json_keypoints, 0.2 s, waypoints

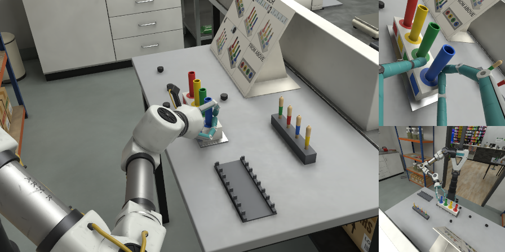R 625 -122 73, 81 39 -44, 43 -90 0, 22, tips 0 -38 200, 6 3 200, -6 4 200. Base. Camera 41 -855 679, 47 68 -56, 80 -60 -6
{"arm": {"points": [527.5, -168.1, 125.4, 615.9, -103.0, 72.8, 633.8, -140.5, 72.8], "thumb": [0.0, -37.8, 199.7], "index": [5.8, 2.7, 199.7], "middle": [-6.3, 3.6, 199.6]}, "base": [0.0, 0.0, 0.000]}

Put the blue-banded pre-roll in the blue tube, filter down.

{"arm": {"points": [523.9, -170.7, 128.2, 612.6, -105.9, 75.6, 630.1, -142.6, 75.6], "thumb": [0.0, -37.9, 199.7], "index": [5.7, 2.8, 199.6], "middle": [-6.3, 4.1, 199.7]}}
